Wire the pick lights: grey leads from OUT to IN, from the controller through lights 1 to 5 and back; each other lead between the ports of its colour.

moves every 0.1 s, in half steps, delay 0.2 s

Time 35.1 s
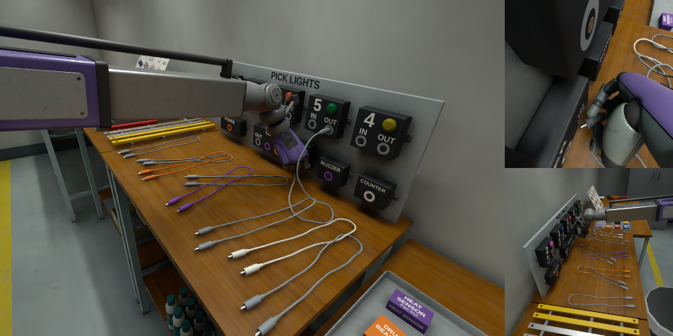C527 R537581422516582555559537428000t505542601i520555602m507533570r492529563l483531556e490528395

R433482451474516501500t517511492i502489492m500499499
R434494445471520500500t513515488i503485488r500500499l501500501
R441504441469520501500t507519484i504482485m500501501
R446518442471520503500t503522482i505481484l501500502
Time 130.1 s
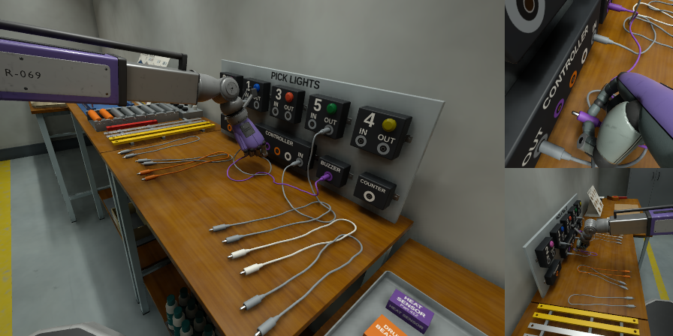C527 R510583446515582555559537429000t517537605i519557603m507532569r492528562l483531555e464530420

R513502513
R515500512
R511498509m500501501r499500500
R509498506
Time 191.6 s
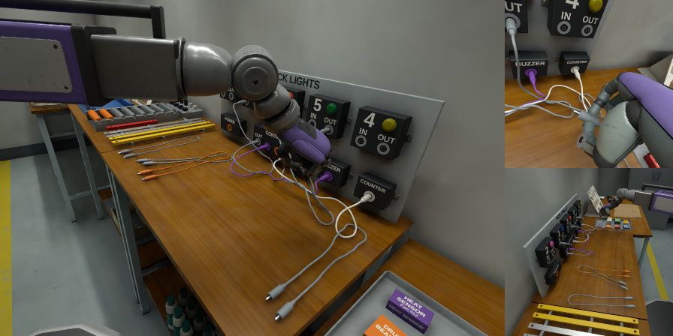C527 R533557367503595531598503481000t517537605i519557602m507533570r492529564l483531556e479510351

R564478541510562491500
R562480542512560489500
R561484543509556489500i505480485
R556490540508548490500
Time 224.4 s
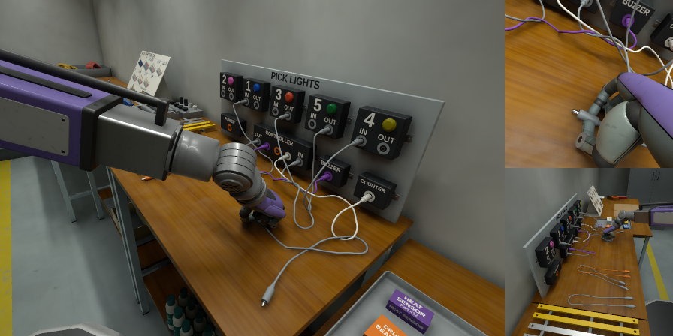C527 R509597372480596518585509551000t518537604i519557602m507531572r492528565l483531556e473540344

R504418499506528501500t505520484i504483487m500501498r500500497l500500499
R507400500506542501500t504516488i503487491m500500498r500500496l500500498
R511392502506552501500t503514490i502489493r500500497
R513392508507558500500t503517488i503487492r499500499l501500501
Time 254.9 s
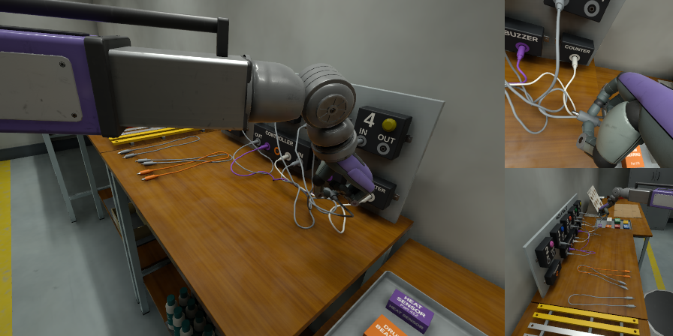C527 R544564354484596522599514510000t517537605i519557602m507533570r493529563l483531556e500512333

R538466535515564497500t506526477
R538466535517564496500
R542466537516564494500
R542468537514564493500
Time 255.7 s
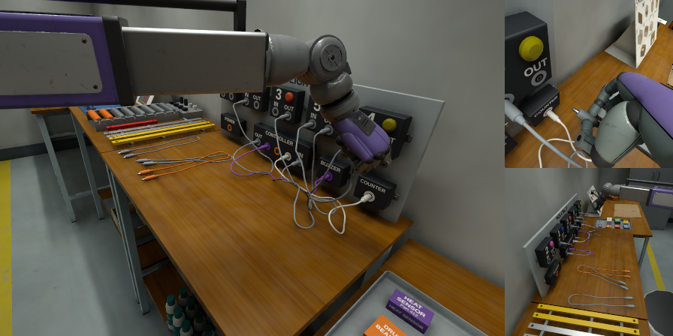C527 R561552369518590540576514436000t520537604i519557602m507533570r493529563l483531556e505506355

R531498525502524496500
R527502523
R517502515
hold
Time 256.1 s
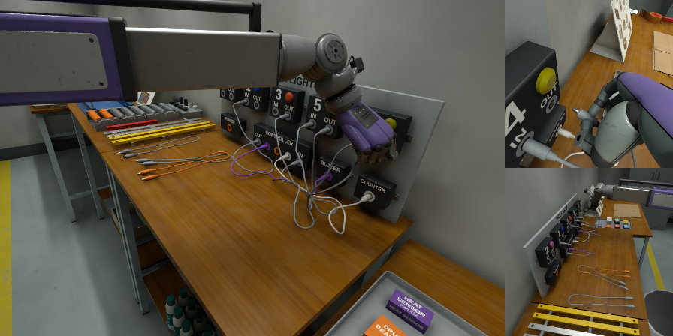C527 R568552374527588538563513424000t520537604i519557602m507533570r493529563l483531556e510506365

R500498500
hold
hold
R503500505499496503500
R508502512499492506500
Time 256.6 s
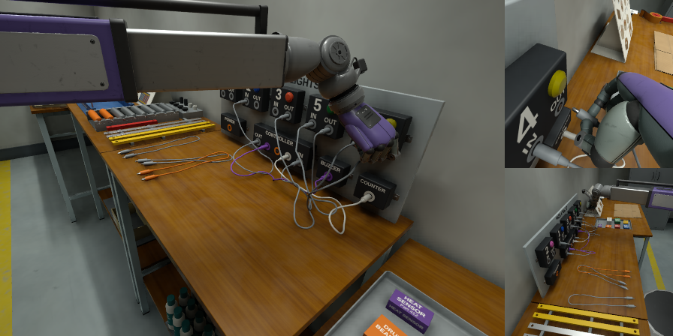C527 R569552375527588538563513424000t520537604i519557602m507533570r493529563l483531556e511507366

R512502514498494504500
R511500509
R507500507t502526478
R506498506
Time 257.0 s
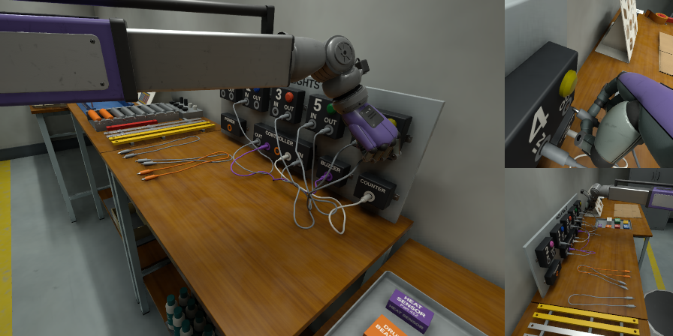C527 R571553378524589538565514426000t520537604i519557602m507533570r493529563l483531556e514506367

R505498504t501522482i504482487
R506496501t501519485i503485490m500499498r499499498l500500499
R504494499t500514489i502489493
R503490501t501514490i502489494m500500499
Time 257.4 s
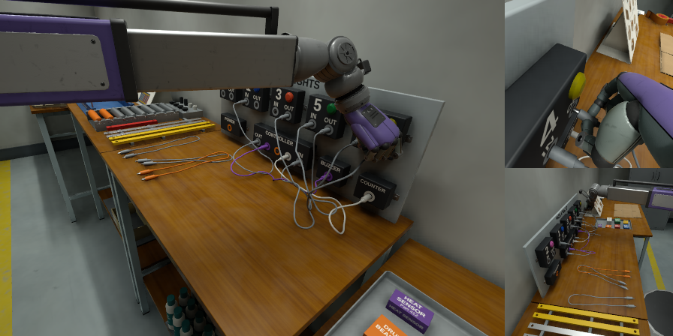C527 R572553378524589538565514426000t519538605i519557602m507532569r492529563l483531556e516506368

R503490501t502516488i503486491m500500501l501500501
R504492502t503519486i503483488r500501500
R506494506t503521483i504481485l501500502
R506496508t504523481i505480483
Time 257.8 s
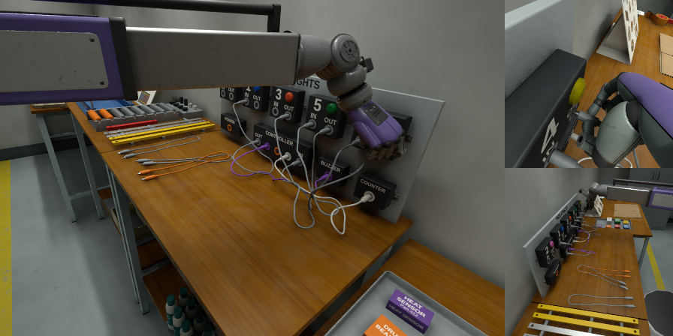C527 R573552378524589538565514426000t517538604i519558603m507532569r492528562l483531555e517505368

R509498513t505525478i506478481
R511500517t505525479
R511500517
R507500514
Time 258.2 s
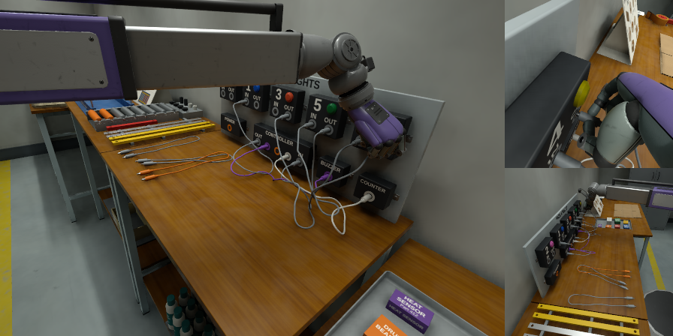C527 R574552380524589538565514426000t517538604i519557603m507532569r492529563l483531556e518505370

hold
hold
R502498503
R498498497
R497498495
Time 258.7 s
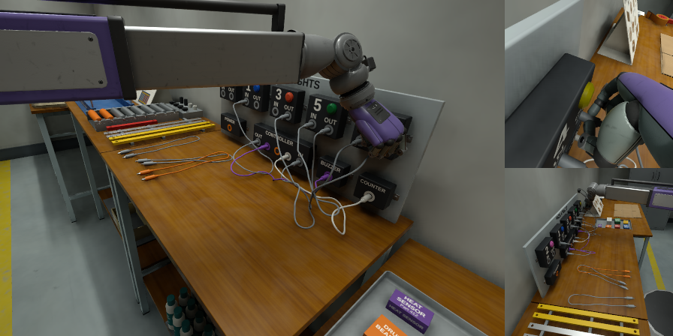C527 R574551380524589538565514425000t516538604i519558603m507532569r492529563l483531556e518505370

R497496495
hold
hold
R498498501
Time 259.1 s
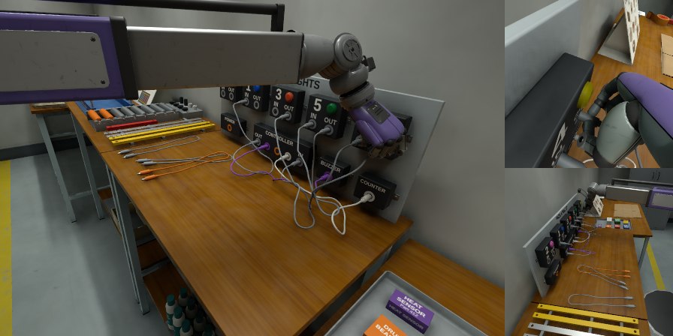C527 R574551380524589538565514426000t517538604i519557603m507532569r492529563l483531556e518505369

R501498504t504520485i504483487
Rt501508495i501494496r500500499
Rt500499500i500501500r500499500l500500499
Rr499500500l500500499
Rt500499500r500501500l500500501
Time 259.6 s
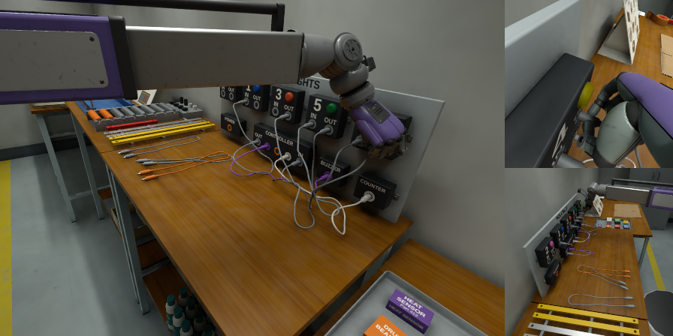C527 R574551380524589538565514426000t517537605i519559603m507532569r492528564l483531556e518505370

Rt500499500i500500501r500501500l500500501
Rt501497500i500502500
Rt500492499i499506501m500500504r500500503l500500502
Rt501493499i499507501m500501506r500499506l500500508
Rt501496500i499506502m500503511r499501510l500500510
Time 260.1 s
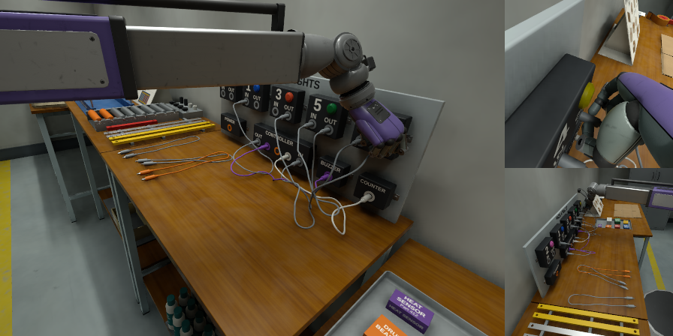C527 R574551380524589538565514426000t517533605i519562603m507532570r492529564l482531556e518505370

Ri500501501m500504510l500501510
Rt500501500m499503509
R497496495m500501503r500501503
R488490486m500501503r500501503l500501502
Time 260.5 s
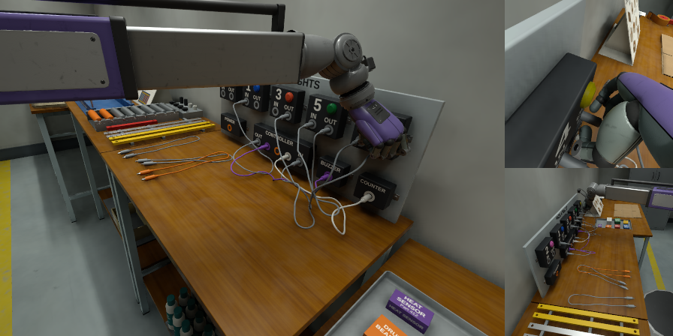C527 R574552380524589538565514426007t518529604i518566605m507535582r491530575l482531567e518505370

R474480476500498500500m500501503l500501502
R453474466498486501500l500501502
R435472464498472504500l500500502
R414482473496456505500m500500501
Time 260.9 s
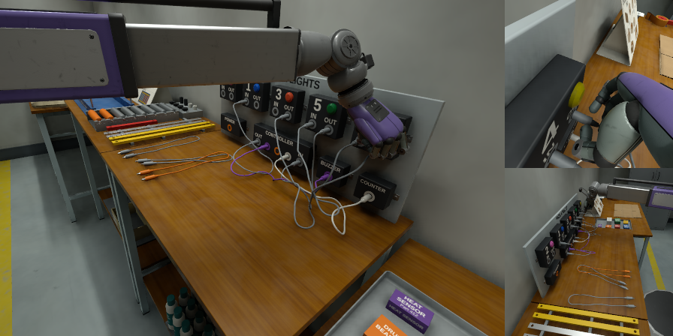C527 R570549377523589538567514428006t517530604i518566605m506536585r492531578l482532569e514503366

R402496487495448503500m500500501
R397510504495442503500
R401520518493440504500
R405526528493438504500
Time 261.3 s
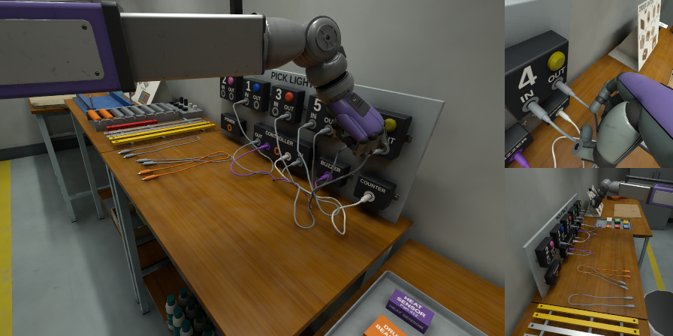C527 R552548374508591540587514452006t517530604i518566605m506536587r492531578l482532570e499501355

R410530532492438503500
R416530533494436502500
R419530533494436502500
R419528533494436502500
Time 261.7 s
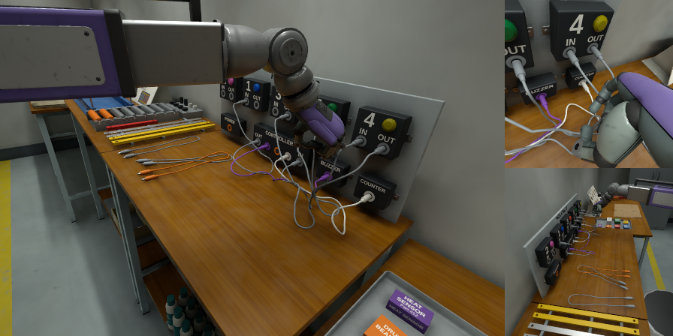C527 R534553379491593535599513490006t517530604i518566605m506536587r492531578l482532570e487505352

R419528533493436500500
R422528531494436499500
R424528530494436499500
R423528533494434499500
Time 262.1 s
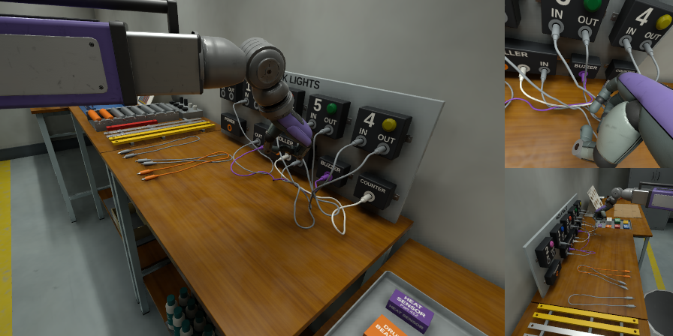C527 R518559385479595524594513531006t517530604i518566605m506536587r492531578l482532570e480509352

R421528534493434497500
R421528534493434497500
R423526533495436496500
R421528534495436496500
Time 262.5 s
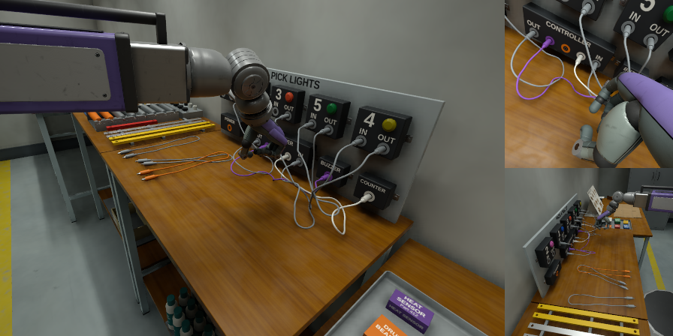C527 R503565391474596509573513567006t517530604i518566605m506536587r492531578l482532570e475513354

R420528532497436495500
R420528532497434495500
R420528532497436495500
R417528534498434497500
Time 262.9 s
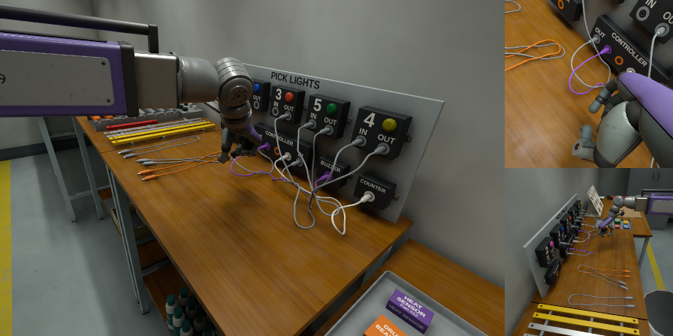C527 R488570396477597496539513591006t517530604i518566605m506536587r492531578l482532570e469517360

R417526534498436497500
R415524535499436496500
R413522535501436497500
R411520536499436498500
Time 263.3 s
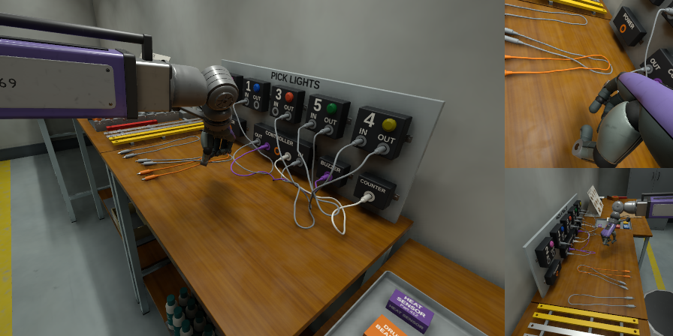C527 R472575403486598486498514599006t517530604i518566605m506536587r492531578l482532570e463520368

R409518537498438501500
R411518536498442501500
R413518532498446501500
R422516528500456500500
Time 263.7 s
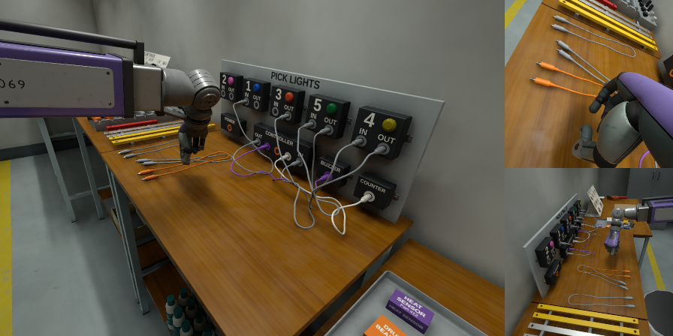C527 R455579409494598481459515590006t517530604i518566605m506536587r492531578l482532570e454523379

R433514526500466500500
R447512521500480500500
R460512515
R476506507
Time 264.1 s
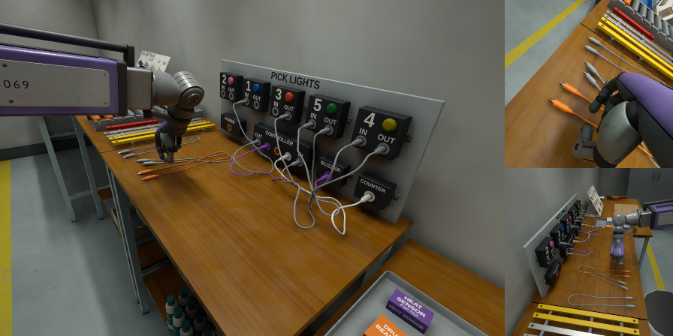C527 R442582415500598480439516577006t517530604i518566605m506536587r492531578l482532570e446526387

R491502501
hold
hold
hold
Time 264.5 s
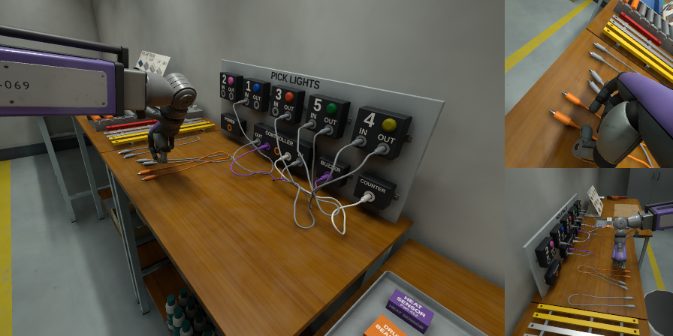C527 R439583416499598480438516577006t517530604i518566605m506536587r492531578l482532570e443526388

R492512491500498500500t500502500i500498500
R482528483t500502499i500498499
R475542478498498501500t501507497i501493497m500499497r500499497l501500498
R477546480t500501500i500499500m499500500r499500500l500500501
R485542486t501504499i501495498m500499499r500500498l501500499
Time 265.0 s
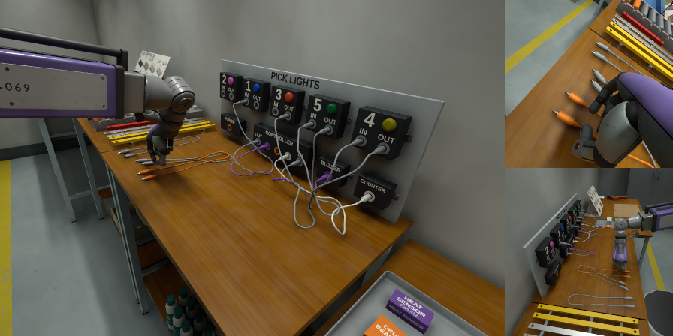C527 R437587414499598480437516576004t517532604i518564604m506536587r492531578l482532570e441530386

R492536491t500498502i500502502m500501502r500501501l500501502
R498530497
R498526497i499503501
R501514497
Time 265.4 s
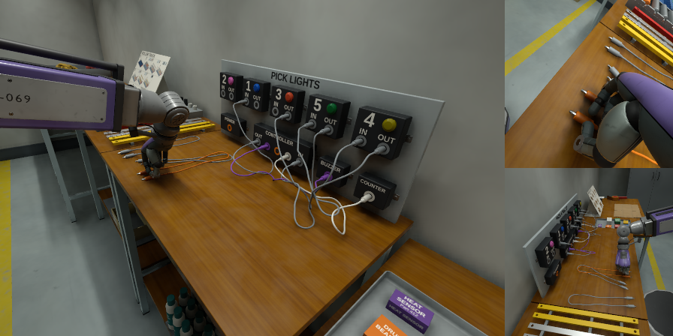C527 R434595412499598479437516576000t518534603i519561604m506536586r491531578l482532570e439536385

Rt500501500i500499501
Rt500505500i500497501
hold
Rt500505498i500498500m500500499l501500500
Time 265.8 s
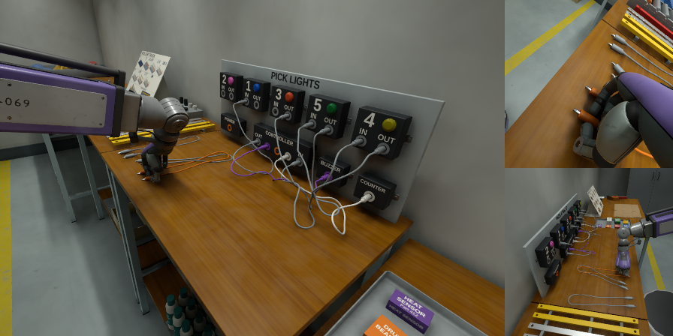C527 R434597411498598480437514576000t518533604i519559603m506537587r491532578l482533570e440537384

Rt501515491i502489493m500498496r500499496l501499497
Rt503524483i504481485l501499496
Rt504526481i505479482m500498496r500499496l502499496
Ri503479482m500498496r500499496l502499496
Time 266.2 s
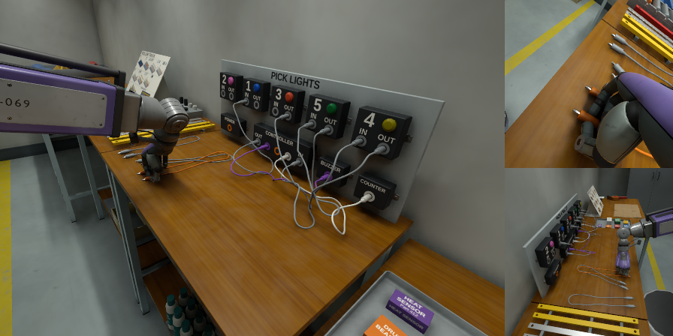C527 R434597412498598480437514576000t517536604i521557602m506536585r491531577l482532569e440538384

Rt505526480i504479484m500498496r500499496l502500496
Rm500499496r500499496l501499496
Rm500499496r500499496l501499496
Rm500499496r500499496l500499496
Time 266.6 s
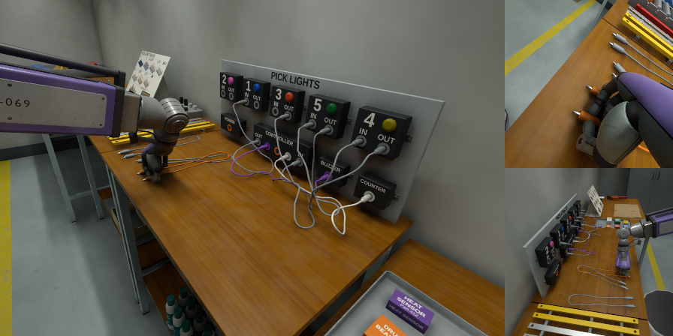C527 R434597411498598480437515576000t517537604i520556601m506533580r492530573l484531563e439537384

Rm500499496r500499496
Rm500499496r500499496l500500498
Rm500499496r500500496l500501498
Rr500500496
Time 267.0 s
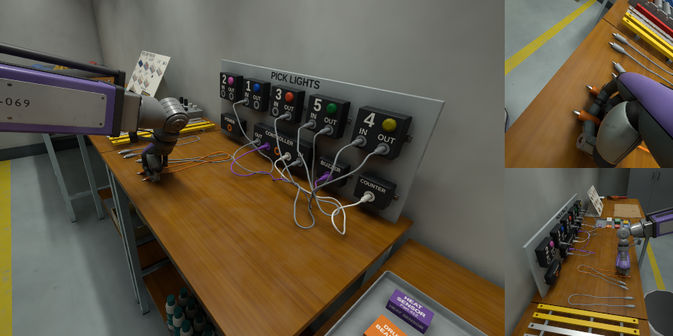C527 R434597411499598479437515576000t517537604i520557602m507532575r492529569l483530559e439537384

R502496499m500500497r500500496
R503480501
R511462502498508501500
R523452506497524502500
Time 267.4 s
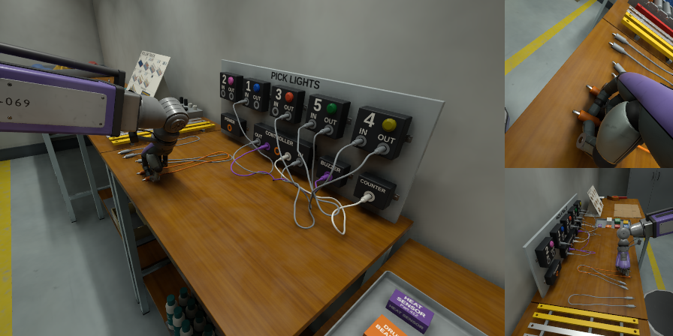C527 R434596411499598479437516576000t517537604i520557602m507532571r492529565l483531557e439536384

R541452511496540505500
R559454516496552505500
R571460520494560506500
R577464521494564506500
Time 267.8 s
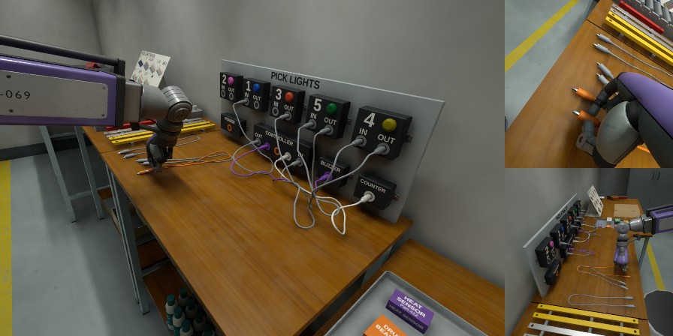C527 R439588413493597478451516586000t517537604i519557603m507532571r492529565l483531557e444529384

R573470518496564508500
R568474512497564507500
R564478505497566507500
R559480501499566506500
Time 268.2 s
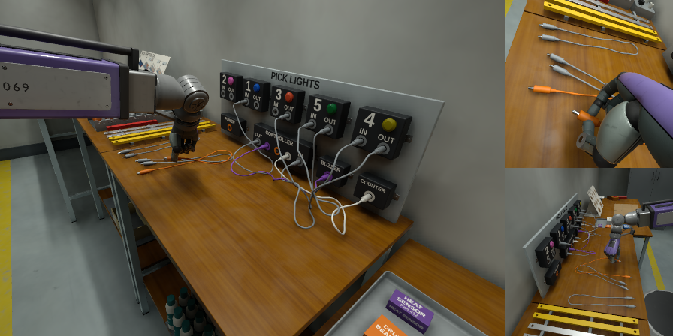C527 R452581417479596480490518598000t517537604i519557603m507532571r492529565l483531557e453525383

R555482499501566504500
R551484497501566504500
R548484496501566504500
R547484495502566503500
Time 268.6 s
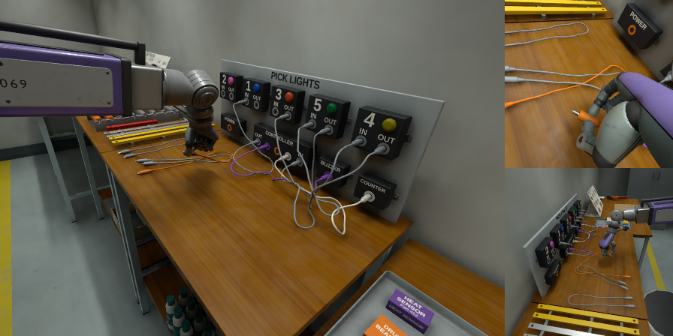C527 R464578419468594491532519593000t517537604i519557603m507532571r492529565l483531557e456523379

R546486493502566503500
R543486493504566502500
R542488494504566502500
R539488493504566502500t505526478i505479482m500501499
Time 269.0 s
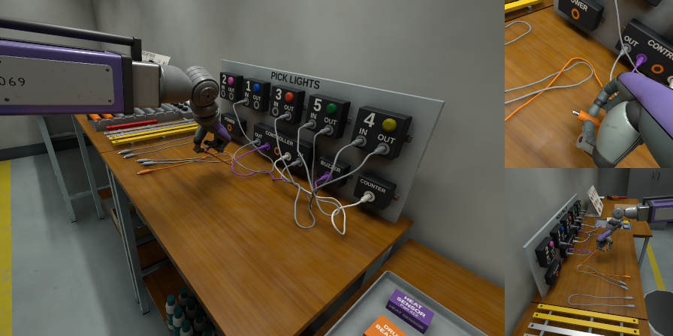C527 R473575418464593507568521571000t517537604i519557603m507532571r492529565l483531557e455521376

R539490493506566501500
R537492494504566499500
R535496495506566498500
R537498497506568498500
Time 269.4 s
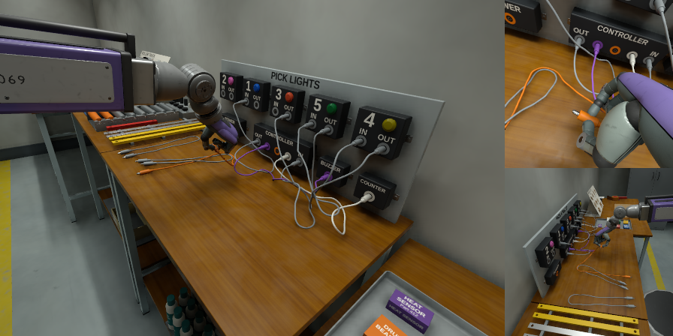C527 R481573418470592525591520536000t517538604i519557603m507533570r492529565l483531557e452520376

R535500498506568498500
R534500501508566497500
R530502502507566496500
R527504501506566494500
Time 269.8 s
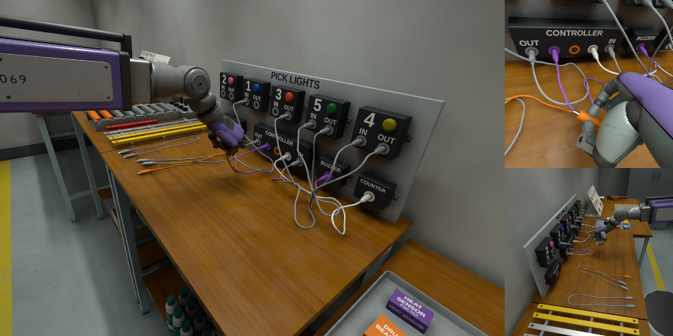C527 R488572418485591539598519493000t517538604i519557603m507533570r492529565l483531557e450521380

R524508500504566492500
R523510502503566491500
R524514508503566491500
R531518518503562491500
